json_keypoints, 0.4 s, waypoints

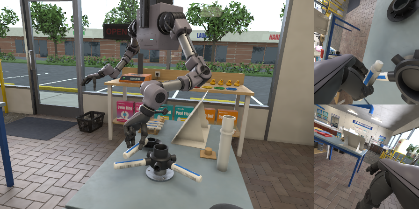R 322 -526 214, 38 0 -93, 65 -71 27, 96, tips 15 -12 123, 26 105 124, 5 106 125, -16 106 122, -40 102 103. L 423 506 136, 29 46 -84, -37 86 35, 20, tips 15 -27 124, 22 -62 125, 5 -62 125, -12 -43 56, -28 -40 51. Base. Camera 771 1147 497, -55 -80 -25, -83 56 4
{"right": {"points": [276.6, -526.0, 324.6, 284.3, -484.6, 198.2, 359.8, -567.1, 229.0], "thumb": [15.0, -12.1, 123.1], "index": [25.9, 105.4, 124.4], "middle": [5.0, 106.3, 125.3], "ring": [-16.1, 106.2, 121.7], "little": [-39.7, 102.0, 103.2]}, "left": {"points": [388.8, 450.7, 236.7, 415.7, 522.9, 142.6, 430.4, 488.5, 128.9], "thumb": [14.7, -27.1, 124.1], "index": [21.7, -61.5, 125.0], "middle": [5.0, -62.4, 124.9], "ring": [-11.8, -43.2, 55.8], "little": [-27.8, -40.4, 50.8]}, "base": [0.0, 0.0, 0.000]}

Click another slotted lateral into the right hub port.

{"right": {"points": [276.6, -525.7, 324.5, 284.3, -484.2, 198.0, 359.8, -566.7, 228.7]}, "left": {"points": [431.2, 538.9, 215.2, 450.6, 611.4, 120.8, 464.2, 592.3, 112.2], "thumb": [17.7, -57.0, 113.0], "index": [20.7, -47.6, 120.0], "middle": [5.0, -47.1, 117.9], "ring": [-11.7, -43.3, 55.8], "little": [-27.6, -40.5, 50.9]}}
